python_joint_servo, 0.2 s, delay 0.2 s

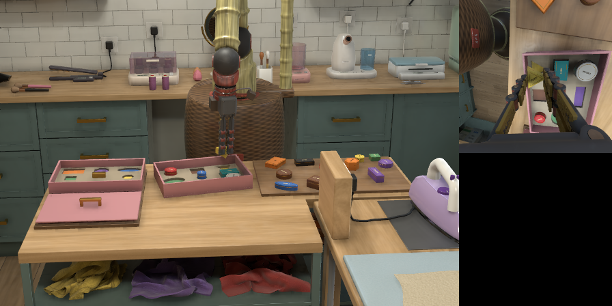R joints 3 6 35 108 -4 40 75, 441 -34 93, -15 -3 -99, 96 25 -16, 32. Torso joints 267. Camera 2557 -10 829, -94 0 -34, 0 100 -1
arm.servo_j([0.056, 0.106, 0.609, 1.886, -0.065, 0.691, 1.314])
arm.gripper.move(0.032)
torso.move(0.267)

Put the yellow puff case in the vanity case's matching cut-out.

arm.servo_j([0.052, 0.123, 0.619, 1.879, -0.073, 0.673, 1.316])
arm.gripper.move(0.026)
